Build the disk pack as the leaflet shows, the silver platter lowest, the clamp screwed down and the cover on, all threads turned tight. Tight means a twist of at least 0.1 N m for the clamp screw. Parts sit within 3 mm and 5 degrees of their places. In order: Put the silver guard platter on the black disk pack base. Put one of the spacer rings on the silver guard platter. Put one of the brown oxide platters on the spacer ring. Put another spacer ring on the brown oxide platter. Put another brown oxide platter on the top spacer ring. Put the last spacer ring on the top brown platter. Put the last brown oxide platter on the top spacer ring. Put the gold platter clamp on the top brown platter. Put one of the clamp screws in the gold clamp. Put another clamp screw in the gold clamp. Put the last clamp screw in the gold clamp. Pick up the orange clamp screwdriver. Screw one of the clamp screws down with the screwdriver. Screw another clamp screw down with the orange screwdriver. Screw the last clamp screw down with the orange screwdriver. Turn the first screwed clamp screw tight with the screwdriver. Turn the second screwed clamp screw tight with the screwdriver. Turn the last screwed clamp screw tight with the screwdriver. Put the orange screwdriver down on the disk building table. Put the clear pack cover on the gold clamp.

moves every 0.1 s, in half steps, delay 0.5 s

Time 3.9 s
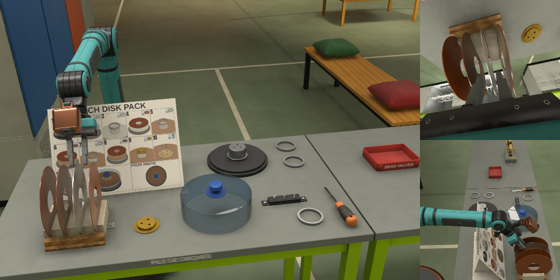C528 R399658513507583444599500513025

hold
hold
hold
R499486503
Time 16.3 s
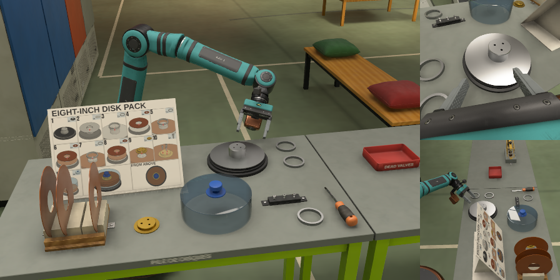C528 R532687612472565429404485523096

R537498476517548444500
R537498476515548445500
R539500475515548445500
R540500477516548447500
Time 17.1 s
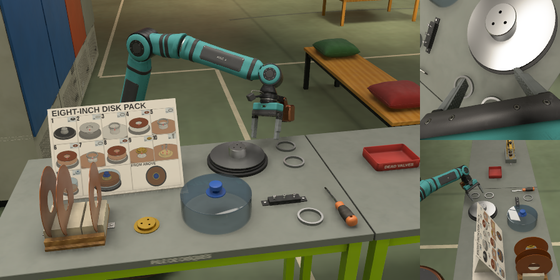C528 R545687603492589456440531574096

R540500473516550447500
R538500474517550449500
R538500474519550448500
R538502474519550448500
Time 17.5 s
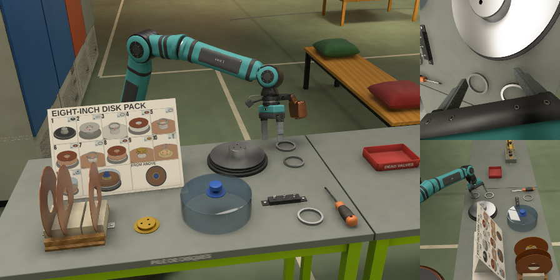C528 R551688599506593464469536588096

R538504474519552448500
R536508475520550450500
R534510476521548451500
R527512478517542458500
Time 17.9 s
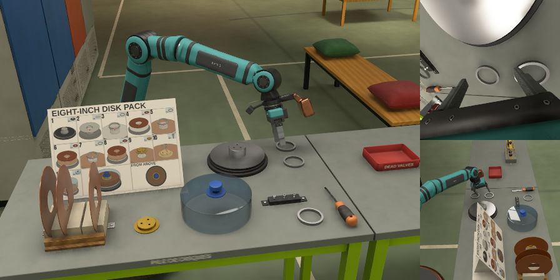C528 R558688594523592469506530595096

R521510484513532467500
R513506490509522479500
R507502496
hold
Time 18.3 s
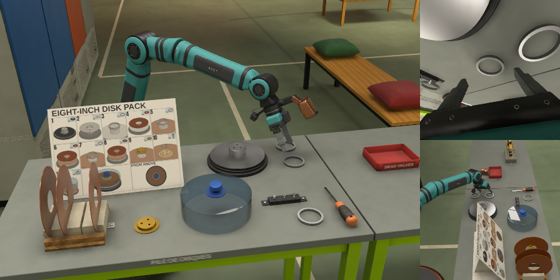C528 R564690590540587470539513591096

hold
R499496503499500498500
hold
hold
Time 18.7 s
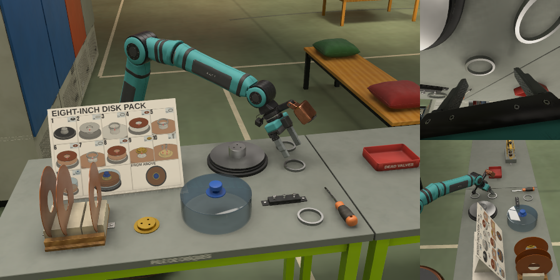C528 R567692587548582469554500584096

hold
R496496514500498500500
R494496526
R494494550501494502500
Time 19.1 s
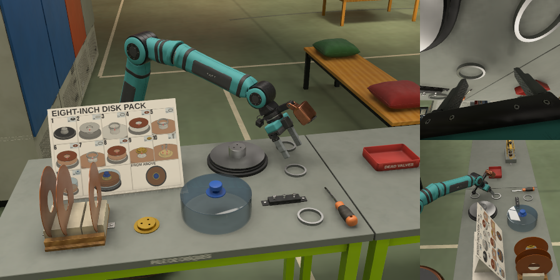C528 R567692587549581468555500584096

R491492569501492502500
R489492594501490502500
R486492609501488502500
R486494609501488502500
R488496599501488502500
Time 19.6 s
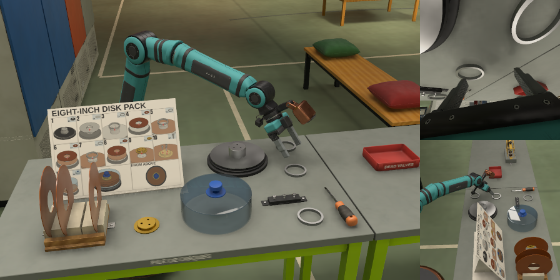C528 R567692590549582469554500584096

R492502574
R493506552501494502500
R496504530
hold
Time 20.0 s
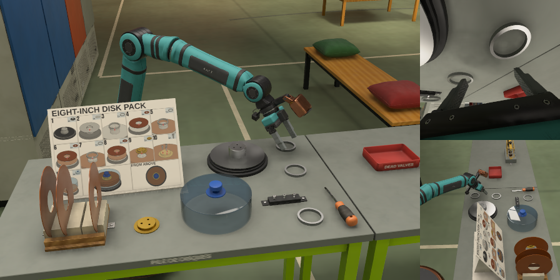C528 R565691606550582472548500588096

hold
hold
hold
hold
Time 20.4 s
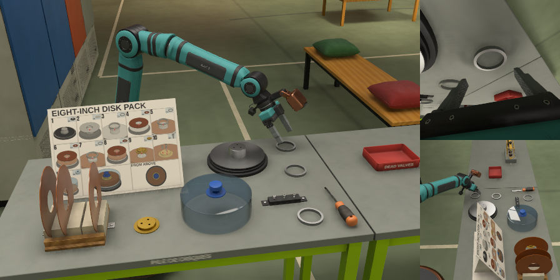C528 R564692616550583474545500589096

R503508501
R508520498
R512534498
R514542497
R508542498
R504536500
R500522500
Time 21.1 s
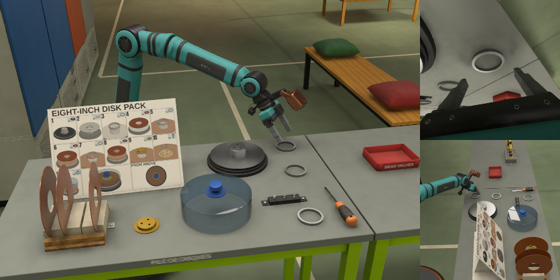C528 R564692616550583475545500589096

hold
hold
hold
R499496503499500498460
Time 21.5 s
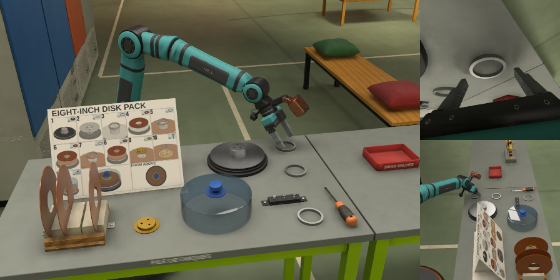C528 R567699616550583475545500589096

R499496503499500498460
R499496503499500498460
R499498503500500500460
R498498501500500500490
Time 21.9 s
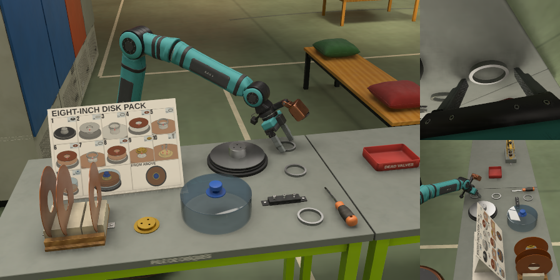C528 R567702615550583475545500589096

R498498501500500500490
R498496501500500500490
hold
hold
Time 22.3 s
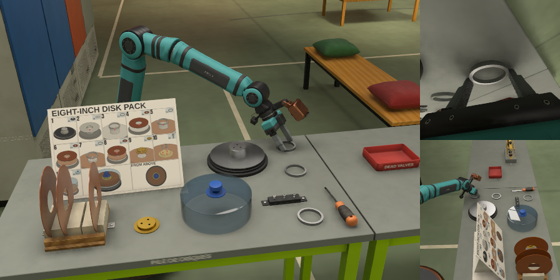C528 R567702615550583475545500589073

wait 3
R499484503
R496468500
R480448493500502500500
R455434482500506500500
R422428464500510500500
R395428449498514501500
R375434438498518501500
